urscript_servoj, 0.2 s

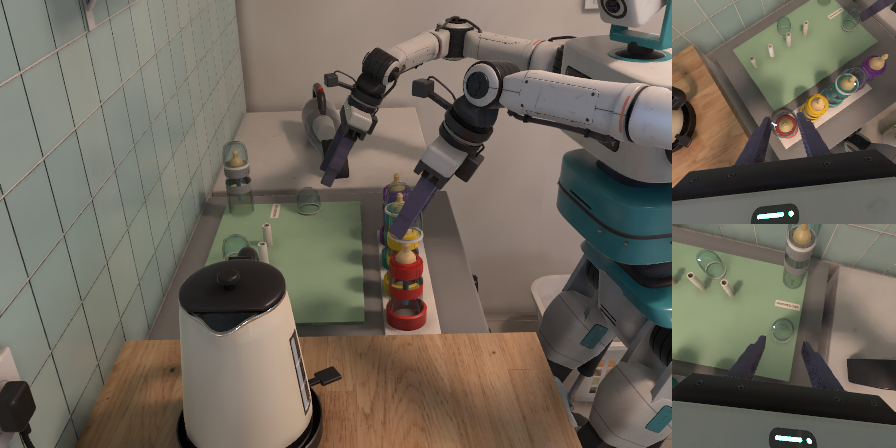R joints 97 58 -94 104 -109 74 56, 571 -302 94, 46 -5 -89, -11 -99 0, 67. L joints 125 47 -110 110 -77 63 25, 505 137 193, 37 -28 -88, -60 -80 0, 48. Torso joints 325. Base. Camera 738 1024 679, -12 -87 -47, -99 16 -4
servoj([1.6863, 1.0098, -1.6420, 1.8232, -1.8984, 1.2939, 0.9772]) # right
rq_move(121) # right
servoj([2.1852, 0.8230, -1.9241, 1.9277, -1.3479, 1.0936, 0.4316]) # left
rq_move(159) # left
set_torso([0.325])
set_base([0.000, 0.000, 0.0000])

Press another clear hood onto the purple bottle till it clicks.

servoj([1.6864, 1.0120, -1.6422, 1.8258, -1.9028, 1.2923, 0.9768]) # right
rq_move(176) # left
